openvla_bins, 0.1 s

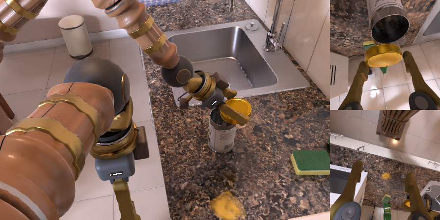R -62 124 459, 7 70 71, -15 -69 71, 100. L 188 -9 733, 77 37 53, -15 -69 70, 83. Camera 710, -7 -70 -71

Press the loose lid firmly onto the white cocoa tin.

128 128 128 128 128 128 255 123 127 132 128 128 128 188
